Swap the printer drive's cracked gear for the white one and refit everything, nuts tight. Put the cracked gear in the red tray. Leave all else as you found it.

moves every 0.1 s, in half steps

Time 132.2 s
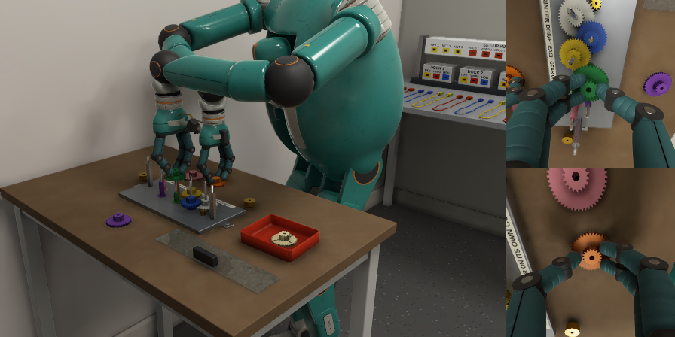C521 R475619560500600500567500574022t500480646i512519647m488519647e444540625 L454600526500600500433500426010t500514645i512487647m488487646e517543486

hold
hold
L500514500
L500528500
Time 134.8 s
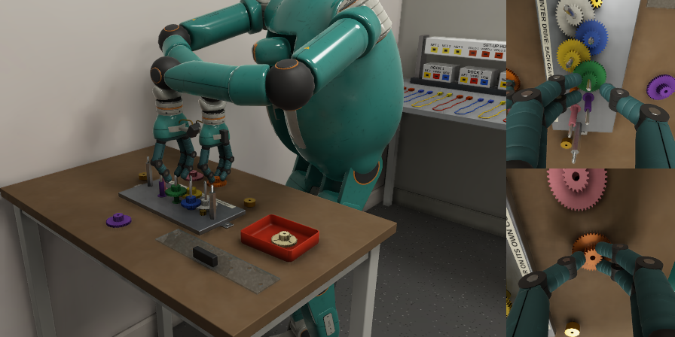C521 R475619560500600500567500574011t500486646i512514647m488513646e444540625 L454602526500600500433500426021t500519646i512482647m488482646e518544486

R500490500 L497470497
R500474500 L491478492
R496460496 L477486483
R488450489 L460494474
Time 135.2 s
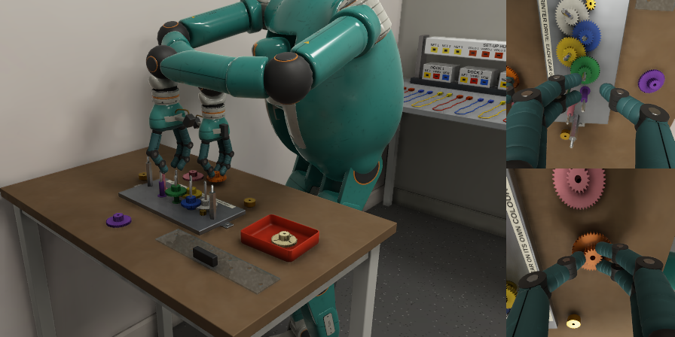C521 R475614560500600500567500574011t500486646i512514647m488513646e443537625 L451597524500600500433500426021t500519646i512482647m488482646e516541486

R476444473 L450504465
R460442455 L440512457
R449444441 L435522454
R439450429 L432530454
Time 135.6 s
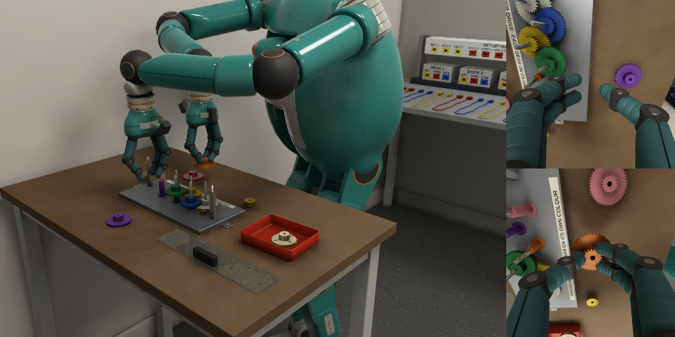C521 R467601551500600500567500574011t500486646i512514647m488513646e444530621 L439599515501600500433501426021t500519646i512482647m488482646e510540492

R437464427 L437538457
R444480435 L446542460
R457494449t500510496m500493498 L456542469
R471502464t500511496i500491497 L471538480
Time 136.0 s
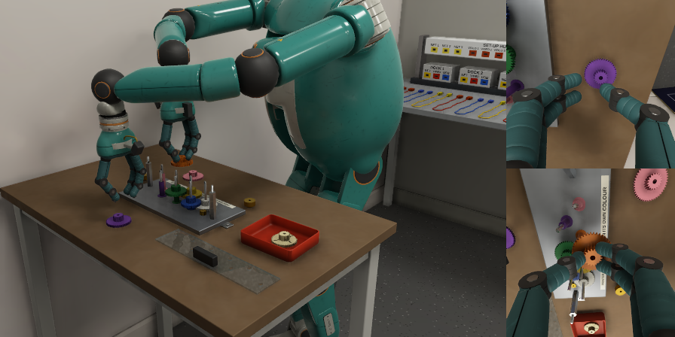C521 R455596537501600501567499574010t500486646i512514647m488513646e450528611 L427608507501600500433501426021t500519646i512482647m488482646e501541502

R483506481t500512495i500490497m500492497 L485528489
R493506493t500509497i500492498m500494498 L495518494
R500506500t500508497 L499508499
Ri500492497e499494501
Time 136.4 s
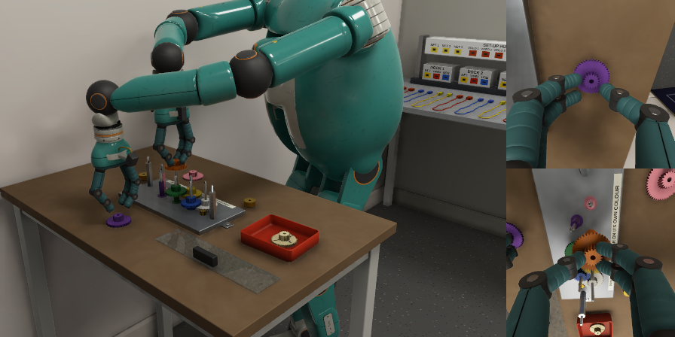C521 R453597535500600500567500574010t500486646i512514647m488513647e452529608 L425612505500600500433500426021t500519646i512482647m488482646e499543505

hold
hold
L500502500
hold
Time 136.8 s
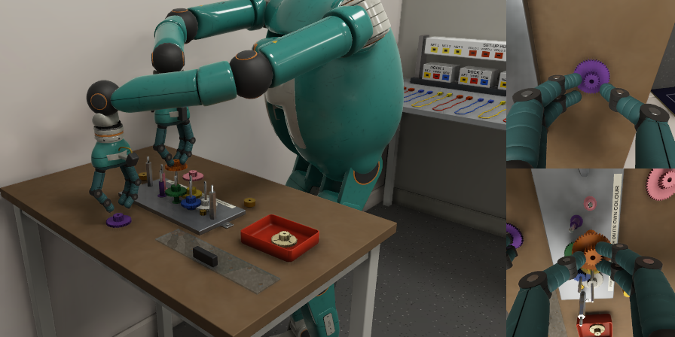C521 R453598535500600500567500574010t500486646i512514647m488513647e451528609 L425612505500600500433500426021t500519646i512482647m488482646e499543505

hold
R499502499 L499514499
R500504497 L497530497
R500506497 L497532497
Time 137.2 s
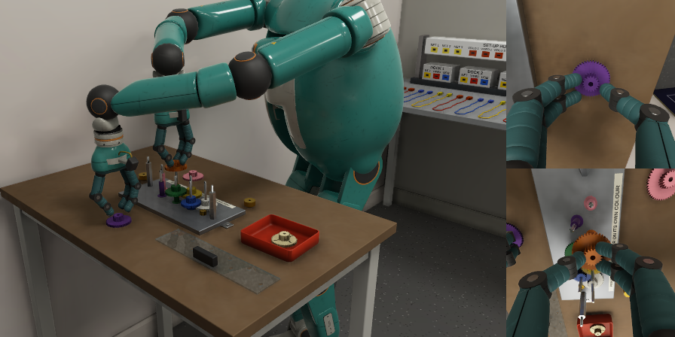C521 R453598535500600500567500574010t500486646i512514647m488513647e452528608 L424615505500600500433500426021t500519646i512482647m488482646e498544507

R499506499 L499522499
R500506500 L500510500
R501506501 L500504500
R500506500
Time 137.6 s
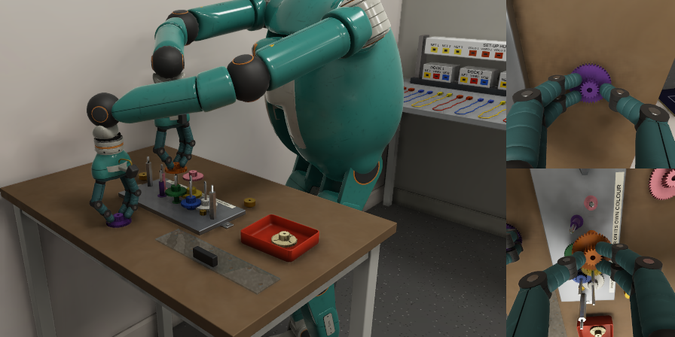C521 R452599535500600500567500574010t500486646i512514647m488513647e452529608 L424618505500600500433500426021t500519646i512482647m488482646e498545508

R500508500
hold
hold
Lt500501500
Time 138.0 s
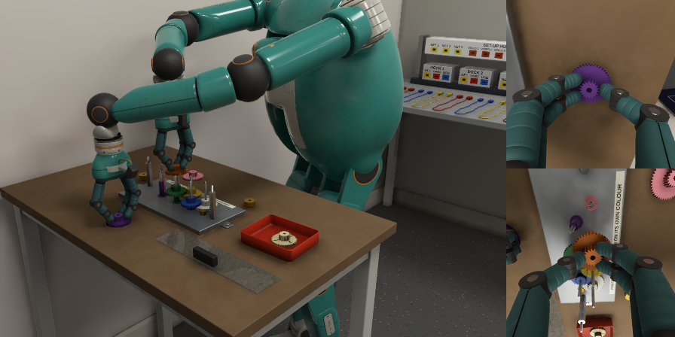C521 R453600535500600500567500574010t500486646i512514647m488513647e452529608 L424618505500600500433500426021t500520645i512482647m488482646e498545509

hold
R500502500
R500510500
R500522500
R500530500
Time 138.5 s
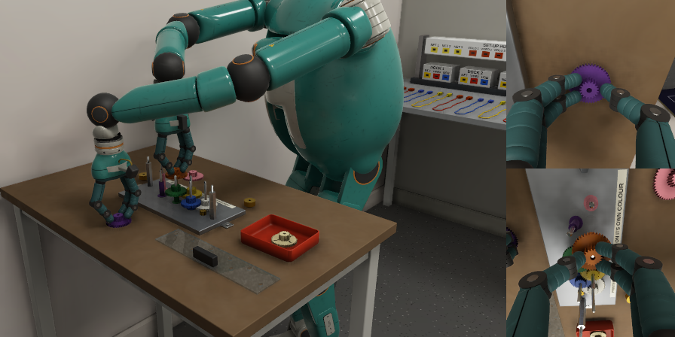C521 R453603535500600500567500574010t500486646i512514647m488513647e452531608 L424618505500600500433500426021t500520645i512482647m488482646e498545508

R500532500
R500524500
R499514499
hold
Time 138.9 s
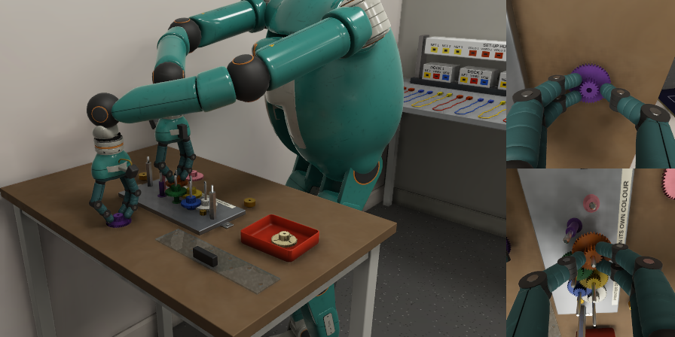C521 R452608535500600500567500574010t500486646i512514647m488513647e454534607 L424618505500600500433500426021t500520645i512482647m488482646e498545508

R500502500
hold
hold
Rt500504499i500496499m500497499 Lt500495500i500506500m500504500
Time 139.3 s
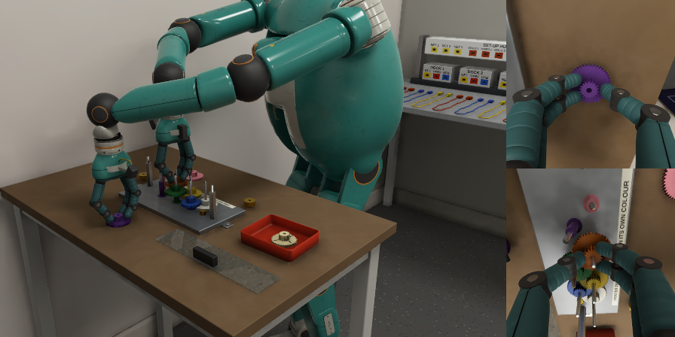C521 R452608535500600500567500574010t500486646i512514647m488513647e454534607 L424618505500600500433500426021t500520645i512482647m488482646e498545508

Rt500501500i500499500m500499500
Rt500499500i500502500m500502500 Lt500495500m500504500
Rt500497500i500503500m500503500 Lt500495500i500506500m500504500
Rt500496499i500504499m500504499 Lt500500499i500501500m500505500
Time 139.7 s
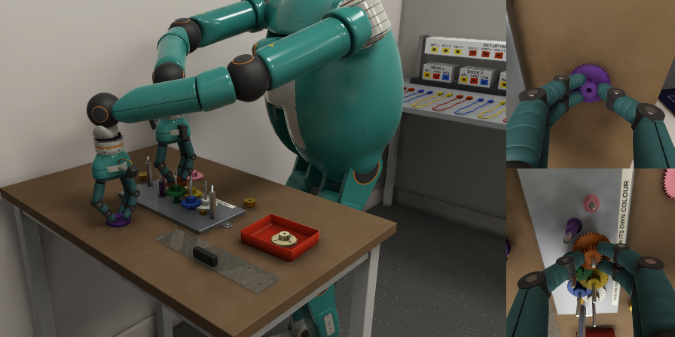C521 R452608535500600500567500574015t500484646i512516647m488516647e454534607 L424618505500600500433500426012t500516646i512487648m488485647e498545508

Rt500495499i500505499m500505499 Lt500498499i500503499m500501500
Ri500503500m500504500 Lt500494497i500505497m500503498
Rt500498500i500501500m500502500 Lt500489496i500508497m500505497
R500490500 Lt500488495i500508497m500507497
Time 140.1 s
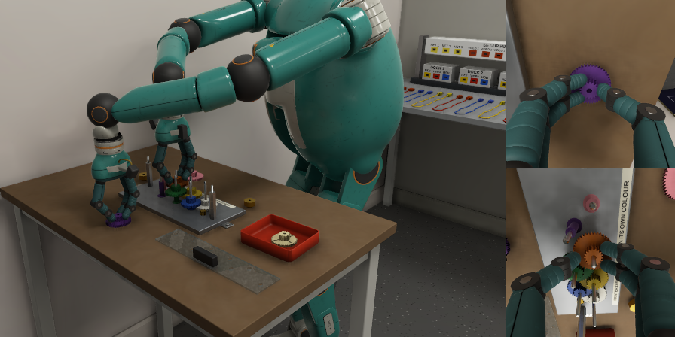C521 R452608535500600500567500574023t500480646i512520647m488519646e454534607 L424618505500600500433500426010t500515645i512488647m488487646e498545509

R500474500 Lt500489496
R500462500 L500492500
R500456500 L500478500i500508497
R501462504 L501464504
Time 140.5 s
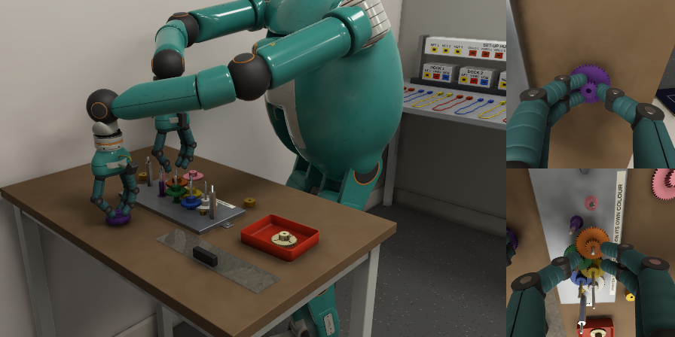C521 R452601535500600500567500574023t500479646i512519647m488519646e452530608 L424616505500600500433500426010t500514645i512488647m488487646e498544507

R502476514 L507454510
R504492531 L514450525
R506504548e469492544 L525446540
R509514564 L535448554
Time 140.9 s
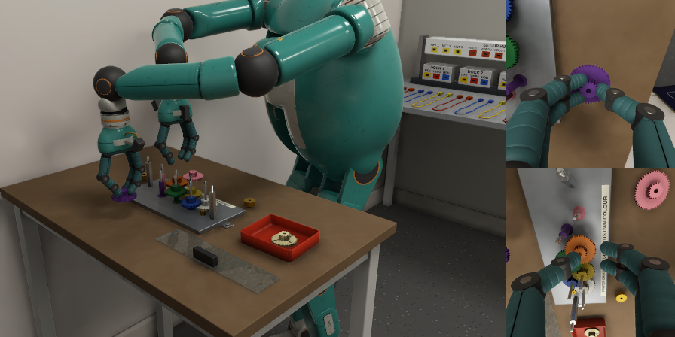C521 R454599543500600500567500574023t500479646i512519647m488519646e447528614 L428604512500600499433499426010t500514645i512488647m488487646e502541501

R511520576 L542454562
R512528586 L544464568
R512530586 L544472570
R511532579 L542482567
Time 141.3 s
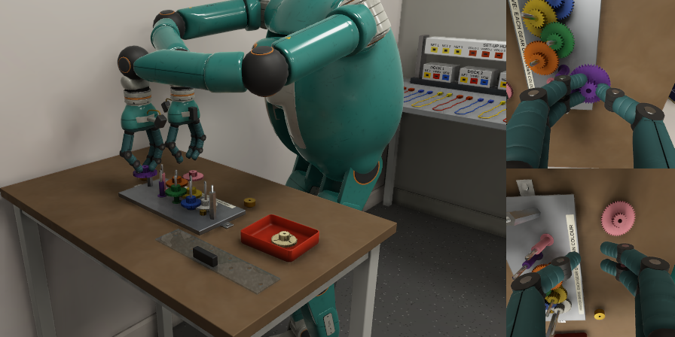C521 R456605561500600500567500574023t500479646i512519647m488519646e440530630 L438597527500600499433499426010t500514645i512488647m488487646e506539495

R510532571 L538492557
R507530556 L530500546
R505528536 L518502529
R503520519 L509504516
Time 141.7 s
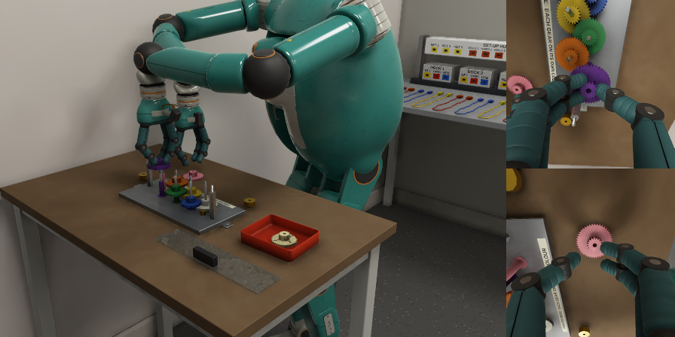C521 R458611571500600500567500574023t500480646i512519647m488519646e437533640 L444597535500600500433500426010t500514645i512488647m488487646e507541495

R500512506 L504506507
L501506501
R500502500
hold
hold
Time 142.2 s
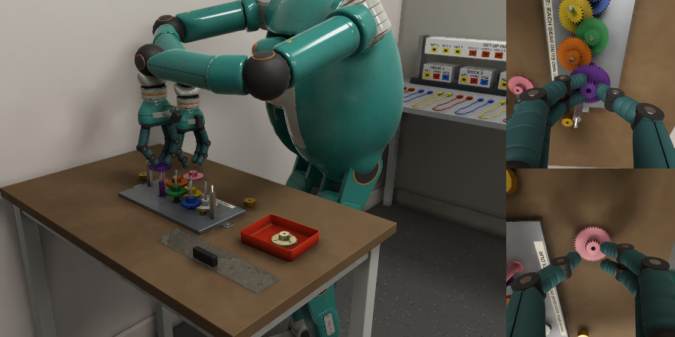C521 R458612572500600500567500574023t500480646i512519647m488519646e437534640 L444598536500600500433500426010t500514645i512488647m488487646e507541495

R501516501 L499502499
R503532503 L499504499
R503534503 L499506499
R500524500 L500506500
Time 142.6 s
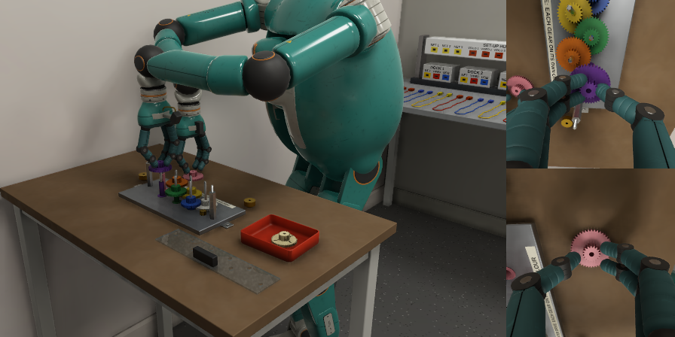C521 R458616572500600500567500574023t500480646i512519647m488519646e438537640 L444598535500600500433500426010t500514645i512488647m488487646e507542495

R500512500 L500506500
L500506500
R500500500 L500506500
L500508500
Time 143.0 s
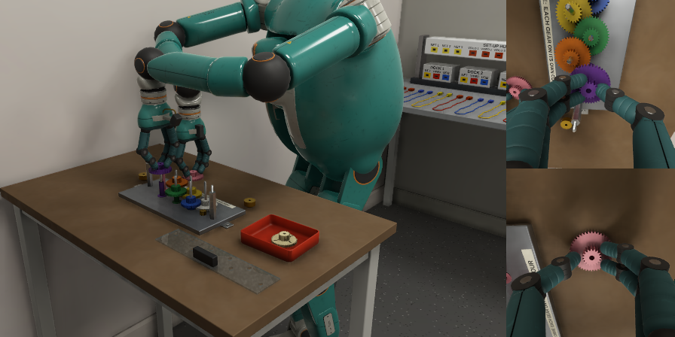C521 R458619572500600500567500574023t500480646i512519647m488519646e438538640 L444600535500600500433500426010t500514645i512488647m488487646e507542495

hold
hold
hold
L500516500
